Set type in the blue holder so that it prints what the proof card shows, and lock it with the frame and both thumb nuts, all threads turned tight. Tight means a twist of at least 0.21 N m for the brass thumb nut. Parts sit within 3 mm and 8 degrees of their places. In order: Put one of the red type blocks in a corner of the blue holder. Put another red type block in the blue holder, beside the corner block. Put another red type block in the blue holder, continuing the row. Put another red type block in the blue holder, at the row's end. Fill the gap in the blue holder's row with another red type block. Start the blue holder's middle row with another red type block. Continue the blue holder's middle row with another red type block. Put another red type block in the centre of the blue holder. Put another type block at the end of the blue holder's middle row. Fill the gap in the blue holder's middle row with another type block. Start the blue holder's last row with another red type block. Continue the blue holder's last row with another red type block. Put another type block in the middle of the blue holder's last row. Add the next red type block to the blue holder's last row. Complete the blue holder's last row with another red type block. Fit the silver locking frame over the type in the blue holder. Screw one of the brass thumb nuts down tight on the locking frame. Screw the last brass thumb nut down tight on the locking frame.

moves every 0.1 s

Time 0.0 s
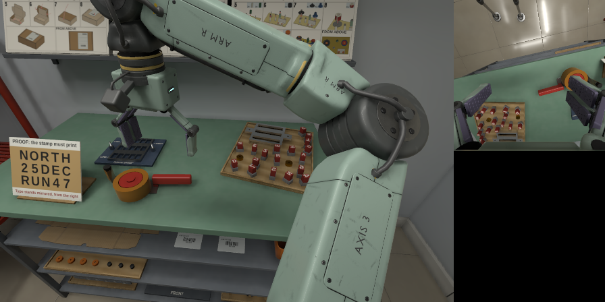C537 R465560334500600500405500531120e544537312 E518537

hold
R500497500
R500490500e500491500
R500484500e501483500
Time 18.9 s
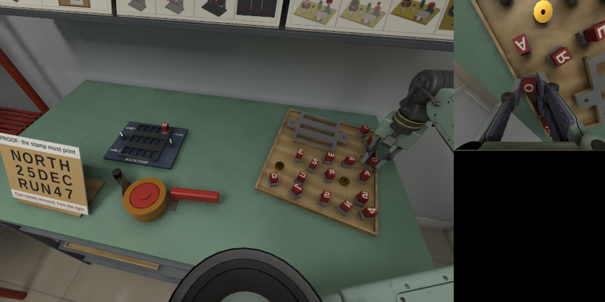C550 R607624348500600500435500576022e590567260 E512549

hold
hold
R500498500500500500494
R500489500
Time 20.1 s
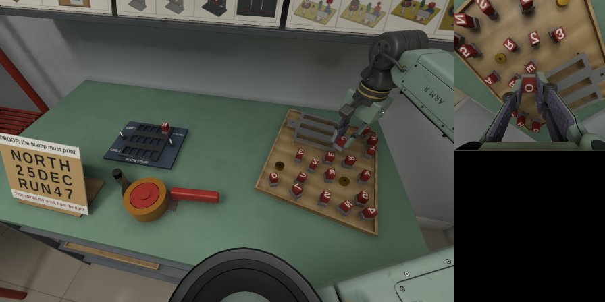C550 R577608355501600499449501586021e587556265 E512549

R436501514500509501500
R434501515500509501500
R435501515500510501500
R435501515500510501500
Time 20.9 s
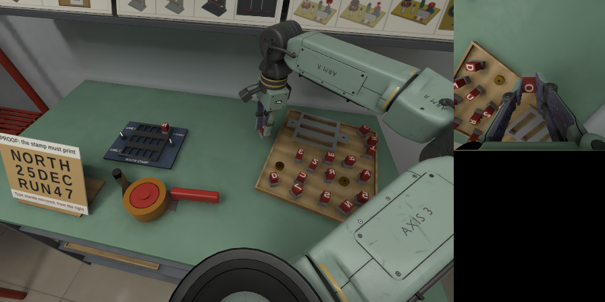C550 R522608367500600500475500597021e575550292 E512549

R435501515500509501500
R435500515501510500500
R436500515501510500500
R436501514500510500500
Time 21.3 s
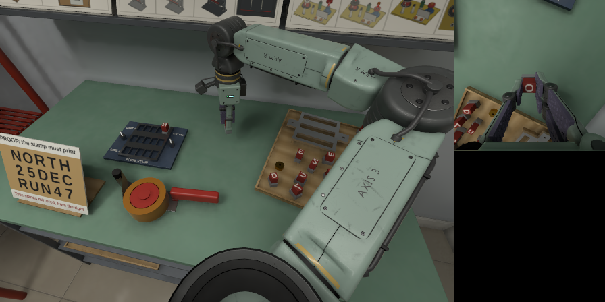C550 R494608374501600499489501599021e561548309 E512549

R436501514500510501500
R436501514501509501500
R435500515501509501500
R436501515501510500500
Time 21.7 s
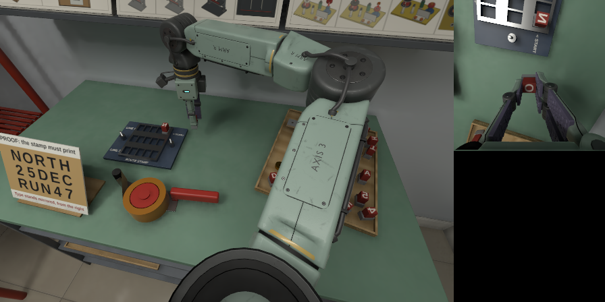C550 R467609380500600499503501600021e541547324 E512549

R436501515501510500500
R440501514501509500500
R448501512501507501500
R459502509501506501500
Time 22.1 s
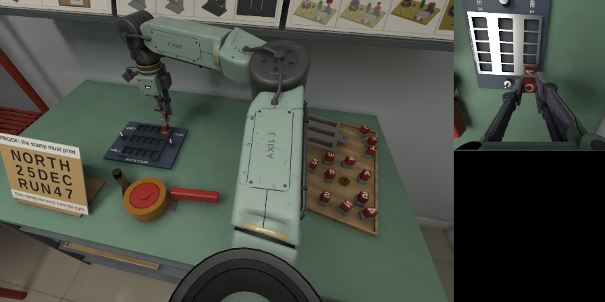C550 R443609385500600499515501599021e519549333 E512549

R472503507501504500500
R486502504501502500500
hold
hold
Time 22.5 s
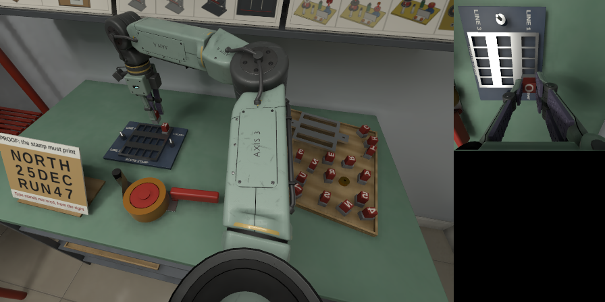C550 R437610386500600500518500598021e511550334 E512549

hold
R500510500
R500520500
R501522500
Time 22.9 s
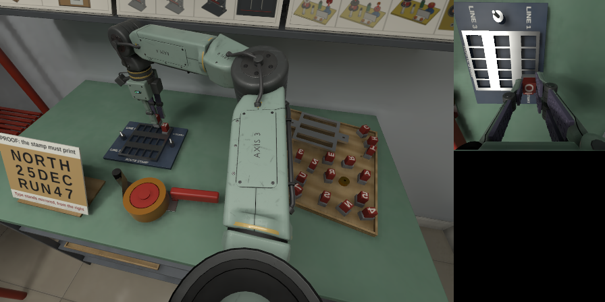C550 R437615386500600500518500598021e512552335 E512549

R501515500
R500509499
R499507498
R500506499
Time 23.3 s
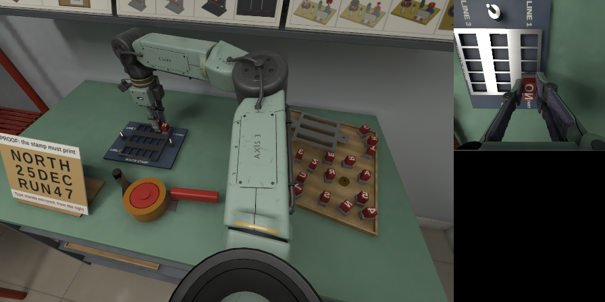C550 R437619386500600500518500598021e512554335 E512549

R500506500
R500507500
R500508500
hold
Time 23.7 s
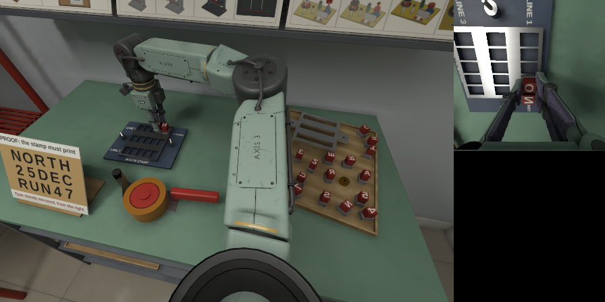C550 R438622386500600500518500598021e512555336 E512549

R500502500
hold
hold
R500500500500500500513
hold
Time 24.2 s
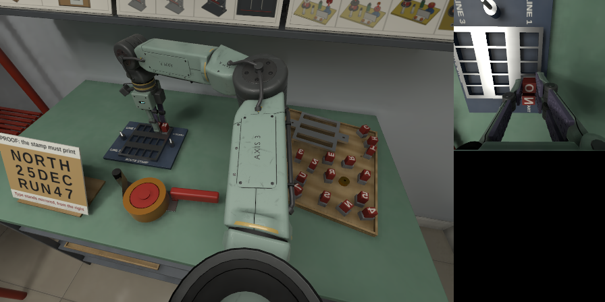C550 R438622386500600500518500598024e513556336 E512549

hold
hold
hold
hold
R500494500
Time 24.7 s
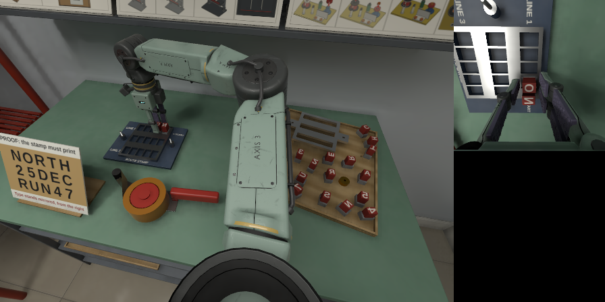C550 R438622386500600500518500598034e513556336 E512549

R500483500
R509475498500503500500
R526473494500508500500e523479490
R544480490500513500500
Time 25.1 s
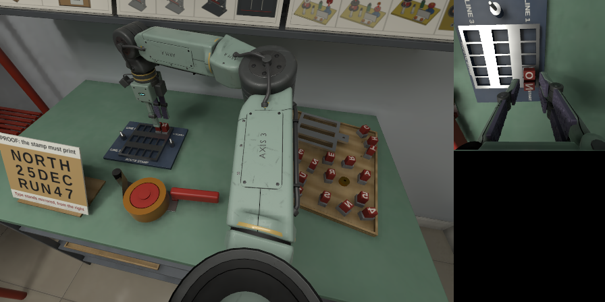C550 R442614385500600500523500597034e517550333 E512549

R559489486500518500500e555490481
R565497484499520500500e560502479
R567500484499520500500e558501474
R568500484499521500500e555497469
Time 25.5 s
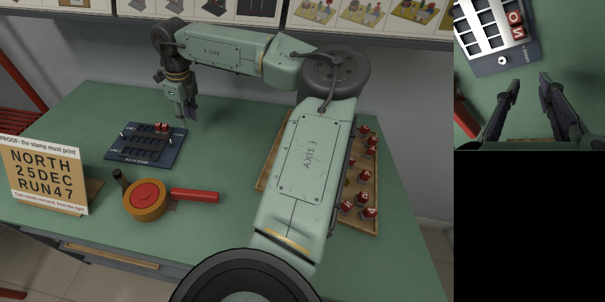C550 R468611378500600501548499587034e541548324 E512549

R567501483499521500500e553507468
R569501484499521500500e551511465
R568501484499520500500
R567500484499520500500
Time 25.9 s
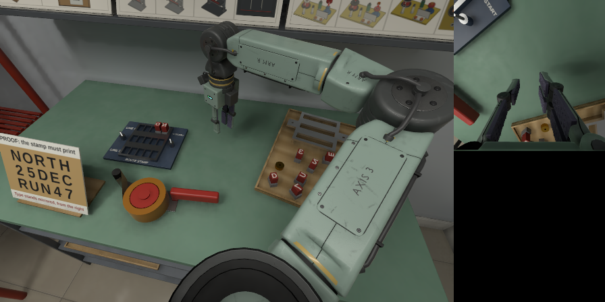C550 R493611373499600501570500572034e562549309 E512549

R568500483499521500500
R568501484499521499500
R567500484499520499500
R566500484499520500500
